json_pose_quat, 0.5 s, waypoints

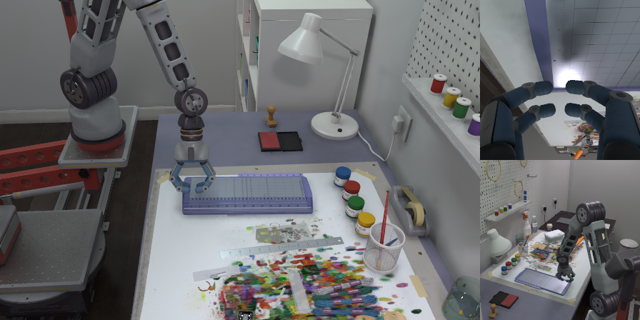R 626 -315 52, -2 -37 -93, 100 -4 0, 16, tips 18 -17 131, 18 15 131, -18 14 130, -18 -14 131. Base. Camera 677 -1245 853, 7 80 -60, 100 -7 2
{"arm": {"position": [0.626, -0.315, 0.052], "rotation": [0.129, 0.707, 0.682, -0.136], "gripper": 0.016, "thumb": [0.018, -0.017, 0.131], "index": [0.018, 0.015, 0.131], "middle": [-0.018, 0.014, 0.130], "ring": [-0.018, -0.014, 0.131]}, "base": [0.000, 0.000, 0.000]}

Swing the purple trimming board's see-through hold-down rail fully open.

{"arm": {"position": [0.737, -0.325, 0.028], "rotation": [0.131, 0.708, 0.681, -0.137], "gripper": 0.036, "thumb": [0.018, -0.026, 0.131], "index": [0.018, 0.025, 0.131], "middle": [-0.018, 0.025, 0.130], "ring": [-0.018, -0.025, 0.131]}}
